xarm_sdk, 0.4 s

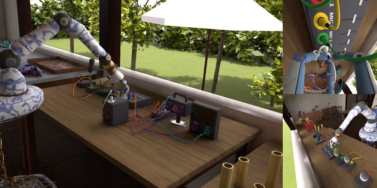R 680 -189 843, 44 -26 -86, 71 -47 52, 18, tips 0 -16 133, 14 8 133, -15 10 132. Base. Camera -425 -1458 1376, 67 68 -31, 72 -69 5
arm.set_servo_cartesian([679.7, -188.6, 842.5, 148.9, -1.2, 57.2])
arm.set_gripper_position(105)
arm.move_thumb(0.0, -16.1, 132.9)
arm.move_index(14.0, 8.2, 132.6)
arm.move_middle(-15.2, 9.7, 132.2)
base.move(0.0, 0.0, 0.0)

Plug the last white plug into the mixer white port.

arm.set_servo_cartesian([657.8, -185.4, 881.6, 150.7, -1.4, 57.1])
arm.set_gripper_position(178)
arm.move_thumb(0.0, -21.2, 132.8)
arm.move_index(19.0, 10.3, 132.6)
arm.move_middle(-21.9, 13.5, 132.2)
base.move(0.0, -0.2, 0.0)
